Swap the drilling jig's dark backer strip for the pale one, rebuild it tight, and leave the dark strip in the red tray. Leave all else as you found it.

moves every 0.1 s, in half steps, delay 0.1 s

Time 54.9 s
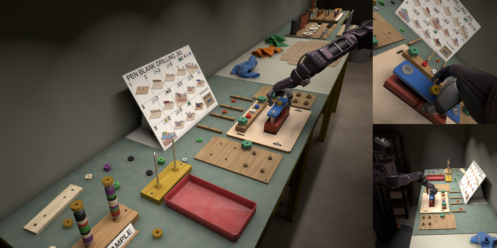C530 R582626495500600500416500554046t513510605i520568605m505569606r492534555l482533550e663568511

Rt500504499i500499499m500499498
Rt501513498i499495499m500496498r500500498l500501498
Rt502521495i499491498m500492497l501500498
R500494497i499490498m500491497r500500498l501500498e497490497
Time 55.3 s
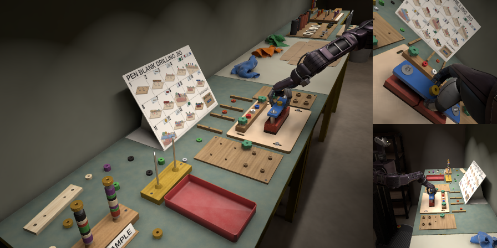C530 R582626495500600500416500554034t513516604i520562605m505563605r492534555l482533549e663568511

R500486497t502522494i499487497m500488497r500500498l501500498
R500474497r500500498
R500460497r500500498l500500498
R501448499r500500498l500500498
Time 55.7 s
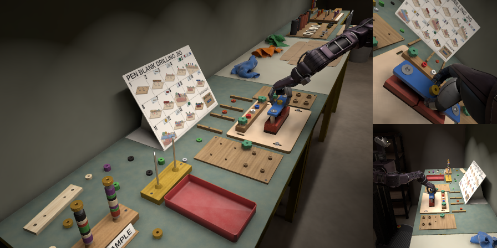C530 R582624495500600500416500554032t513517604i520562605m506562605r492534552l483533547e663566511

R503440500
R512444511r500500498l500501498
R531460528
R552478547e568492505
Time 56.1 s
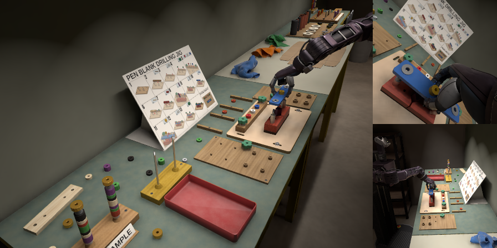C530 R583615496500600500416500554032t513517605i520561605m506562605r492534550l482533545e666560510

R568492564r500501499l500501499e587504505
R576506571e594516504
R579516574e595526499
R577522572e589526494
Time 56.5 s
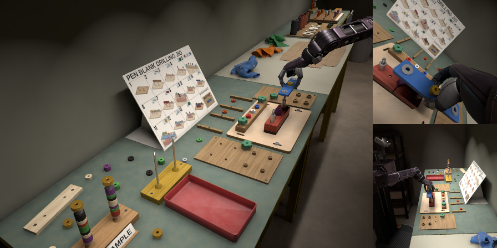C530 R596612508500600500416499554032t513517605i520561605m506562605r492535548l482535543e682561511

R577528572r500501499
R577534572
R577542570
R574548567
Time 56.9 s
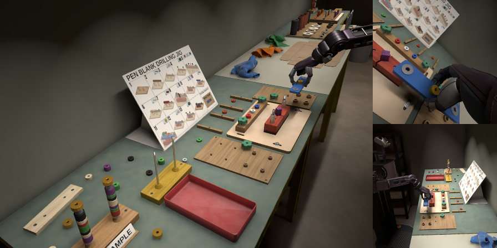C530 R611618523499600500416499554032t513517605i520561605m506562605r492536547l482535543e699567509

R568552564501502499500
R563558559
R549564547
R537564533e514514494
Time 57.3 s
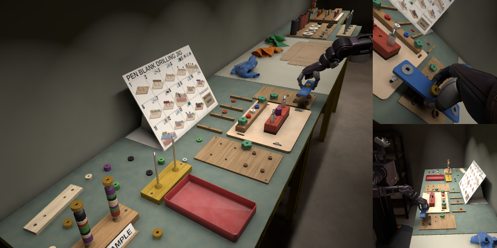C530 R626629537500600500416500554032t513517605i520561605m506562605r492536547l482535543e709573506

R521554519
R507540507
R503528500
R500516497500500500500
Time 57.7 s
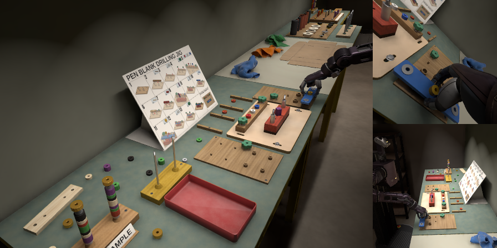C530 R631640542500600500416500555032t513517605i520561605m506562605r492536547l482535543e710576506

hold
hold
hold
Rt501517496i499491499m499492498
R500498497t500506499i500497499m500497499
